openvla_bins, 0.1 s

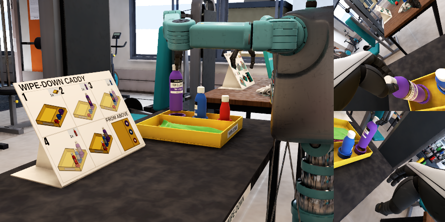R 361 -215 1726, 0 98 20, -98 -4 20, 60, tips 15 9 125, 21 84 126, 4 84 125. L 47 -190 1566, -2 98 20, -13 20 -97, 19, tips 15 -31 124, 20 -61 124, 4 -67 125. Base. Camera 384, 0 -98 -20

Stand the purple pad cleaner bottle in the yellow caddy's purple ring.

128 128 128 128 128 128 161 128 128 128 128 128 128 128 128 128 130 130 129 128 128 129 9 128 128 128 128 128 128 128 128 128 128 128 128
